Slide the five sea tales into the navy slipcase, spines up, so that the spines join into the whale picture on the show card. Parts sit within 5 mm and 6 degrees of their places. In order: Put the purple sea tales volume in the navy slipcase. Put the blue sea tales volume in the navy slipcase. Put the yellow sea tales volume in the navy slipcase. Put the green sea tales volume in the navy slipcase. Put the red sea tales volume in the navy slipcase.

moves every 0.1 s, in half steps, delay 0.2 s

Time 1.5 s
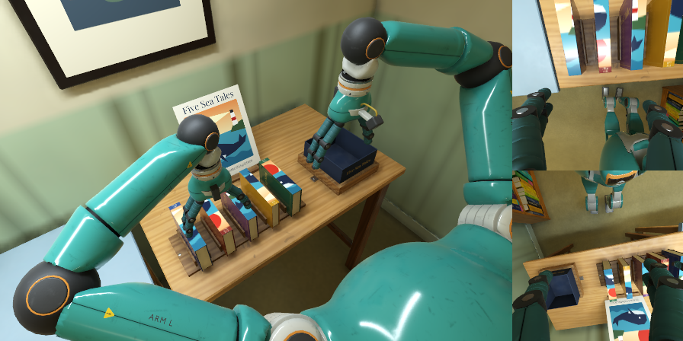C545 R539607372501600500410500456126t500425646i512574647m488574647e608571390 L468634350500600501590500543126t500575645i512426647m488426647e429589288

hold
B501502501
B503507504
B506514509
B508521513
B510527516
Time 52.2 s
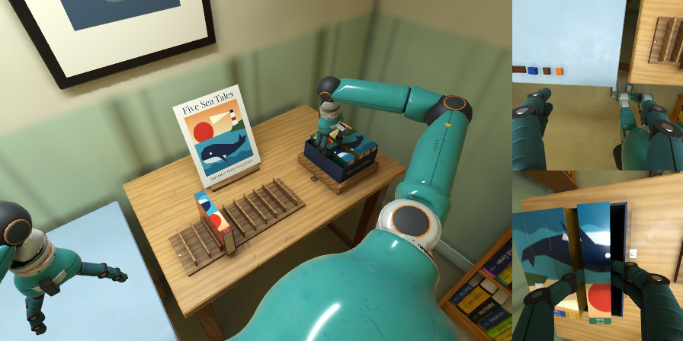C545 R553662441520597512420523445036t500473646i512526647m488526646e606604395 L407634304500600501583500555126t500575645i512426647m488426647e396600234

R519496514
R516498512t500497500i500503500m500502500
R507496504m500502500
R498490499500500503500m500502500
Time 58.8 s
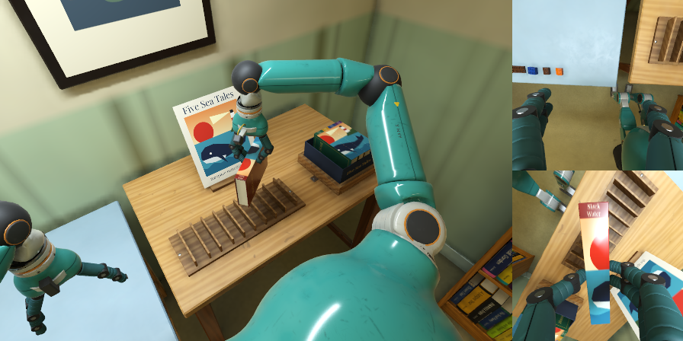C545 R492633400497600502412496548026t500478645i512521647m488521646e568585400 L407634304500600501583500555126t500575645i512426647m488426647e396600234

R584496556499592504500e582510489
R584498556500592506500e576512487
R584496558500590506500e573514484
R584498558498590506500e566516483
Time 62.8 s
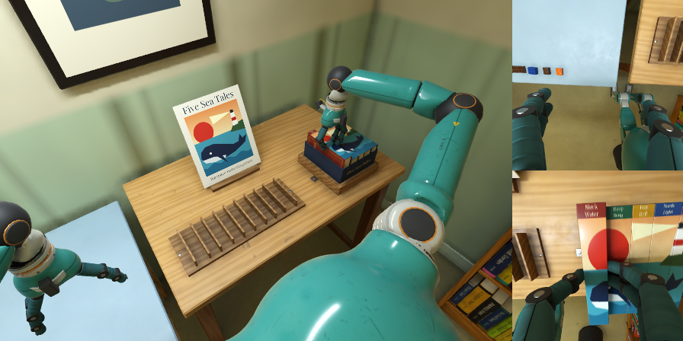C545 R550659439500600501583500556027t500475646i512520646m488520646e609601392 L407634304500600501583500555126t500575645i512426647m488426647e396600234

R502506501512500481500t500510498i500495499m500496499e483488507
R502508501517500472500t500503499i500498499m500499499
R500510500521500468500t500499500i500501500m500501500
R500512500521500468500t500499499i500503500m500502500
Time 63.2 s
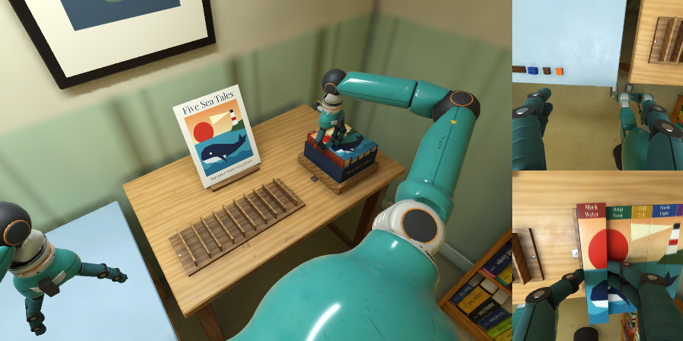C545 R550660439512599508582485555029t500474646i512519646m488520646e606599394 L407634304500600501583500555126t500575645i512426647m488426647e396600234

R498510499517500472500t500502499i500502500
R500504497t500501499i500503500m500503500
R498498496t500498499i500505500m500505500
R497484497t500498500
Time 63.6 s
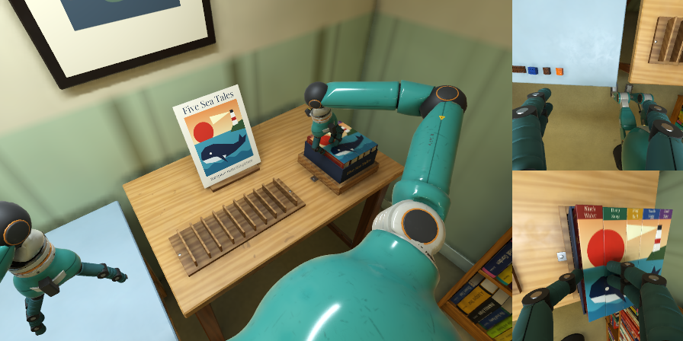C545 R550661439530593520577464553033t500471646i512521646m488521646e601597396 L407634304500600501583500555126t500575645i512426647m488426647e396600234

R498468499499500502500t500496500i500507501m500506501
R503442497497500503500t500489500i500513501m500513501
R510420495496500505500t500482500i500521501m500521501
R519410493494500510500i500519500m500519500
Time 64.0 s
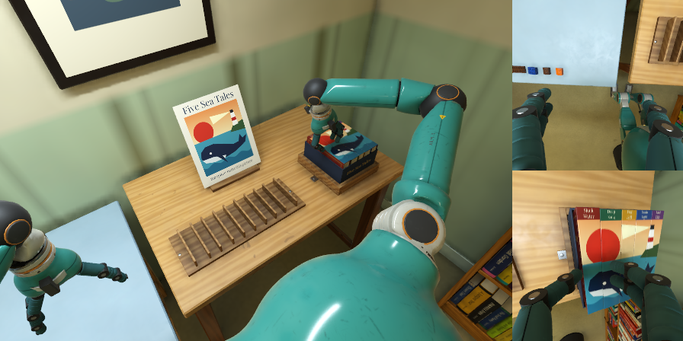C545 R550654438529594519578466553044t500467646i512528646m488528646e601596396 L407634304500600501583500555126t500575645i512426647m488426647e396600234

R529414488490500518500
R534434485486500522500
R537458485484500524500
R536478486486500522500
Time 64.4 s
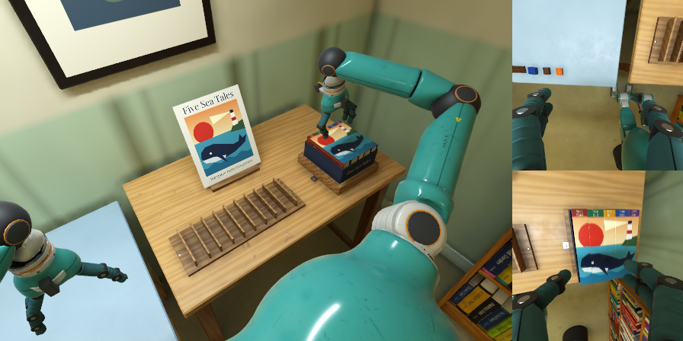C545 R555636436517598512581479555077t500452646i512546647m488546647e608596391 L407634304500600501583500555126t500575645i512426647m488426647e396600234

R535492488486500519500m500501500
R525498490490500515500
R517500493494500510500
R508500497496500505500
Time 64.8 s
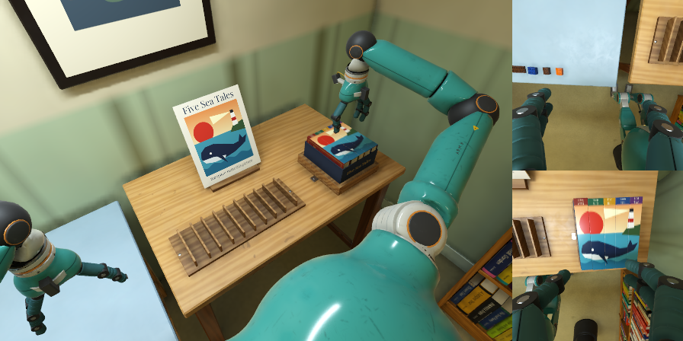C545 R562633433502600502583497556078t500452646i512547647m488547646e615599387 L407634304500600501583500555126t500575645i512426647m488426647e396600234

R504500498
hold
hold
hold
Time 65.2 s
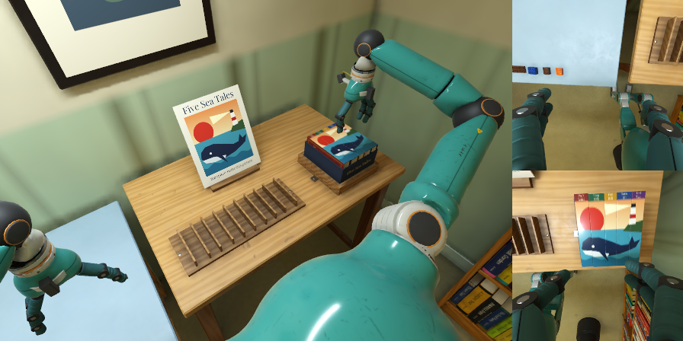C545 R563633432500600500583500556079t500452646i512547647m488547646e617600386 L407634304500600501583500555126t500575645i512426647m488426647e396600234

hold
hold
hold
hold
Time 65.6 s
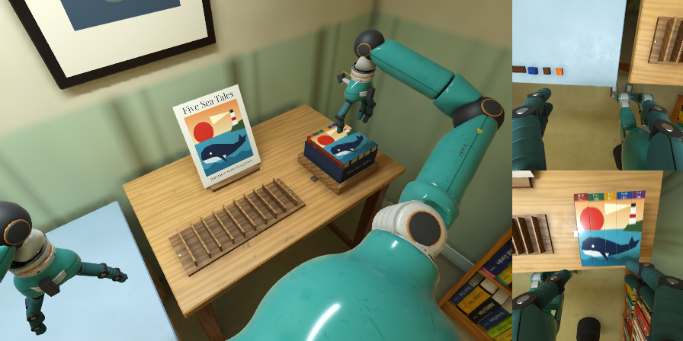C545 R563633432500600500583499556079t500452646i512547647m488547646e617600386 L407634304500600501583500555126t500575645i512426647m488426647e396600234

hold
hold
hold
hold
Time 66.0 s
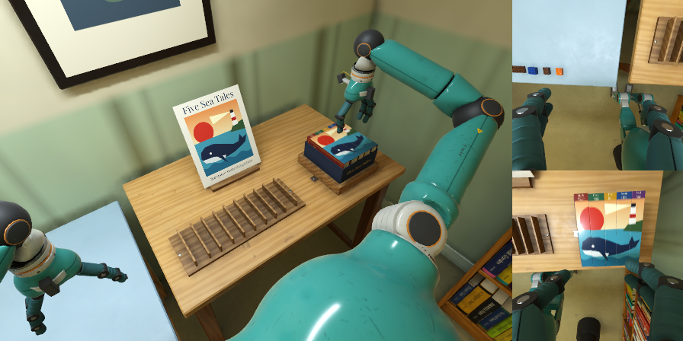C545 R563633432500600500583499556079t500452646i512547647m488547646e617600386 L407634304500600501583500555126t500575645i512426647m488426647e396600234

done
